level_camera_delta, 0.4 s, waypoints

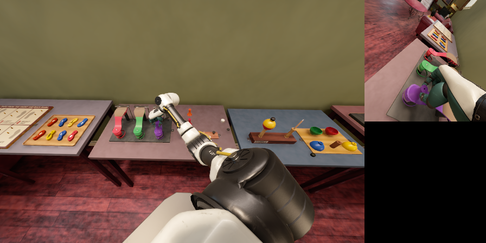R -166 610 543, 0 100 0, -100 0 2, 5, tips 13 31 123, 16 58 125, 6 45 62, -10 43 56, -22 42 51. Base. Head -44 46. Camera 758, 0 73 69, 100 0 0

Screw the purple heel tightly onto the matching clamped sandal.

R500499499500540500495t510539480i508462476m500500500r500500500l501499500 B500500500 E500500
